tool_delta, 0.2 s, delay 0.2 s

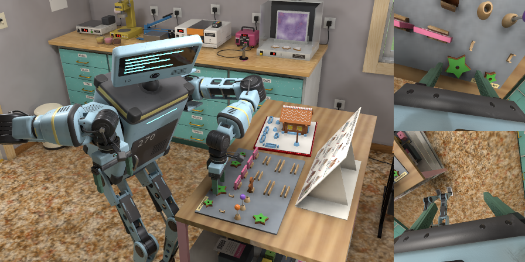R -296 751 1041, 0 100 0, -66 0 -75, 110. L 48 969 1284, 0 100 0, -36 0 -93, 77. Base. Camera 1012, -2 49 87, 100 4 0

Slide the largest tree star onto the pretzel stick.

R500500500 L500501522 B500500500
